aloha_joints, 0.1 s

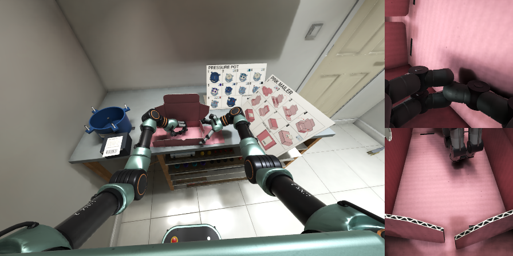R joints 42 3 46 59 -91 -2, 623 -73 832, 1 84 -54, 100 0 1, 126, tips 0 -80 141, 12 80 141, -12 78 143. L joints 37 -7 59 37 -81 -72, 646 17 818, 20 -68 -71, -18 69 -70, 0, tips 0 4 127, 12 -4 130, -12 -4 130. Torso joints 662. Base. Head -3 48. Camera 126 -5 1422, 67 -3 -74, -5 -100 0
[0.649, -0.122, 1.037, 0.639, -1.420, -1.261, 0.00, 0.000, 0.004, 0.127, 0.012, -0.004, 0.130, -0.012, -0.004, 0.130, 0.741, 0.056, 0.809, 1.036, -1.586, -0.039, 1.00, 0.000, -0.080, 0.141, 0.012, 0.080, 0.141, -0.012, 0.078, 0.143, 0.662, 0.000, 0.000, 0.000, -0.051, 0.839]

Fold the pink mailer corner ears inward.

[0.648, -0.111, 0.986, 0.680, -1.388, -1.294, 0.00, 0.000, 0.006, 0.128, 0.012, -0.003, 0.130, -0.012, -0.003, 0.130, 0.759, 0.052, 0.772, 1.033, -1.575, -0.051, 1.00, 0.000, -0.058, 0.150, 0.012, 0.067, 0.147, -0.012, 0.057, 0.151, 0.661, 0.000, 0.000, 0.000, -0.050, 0.839]
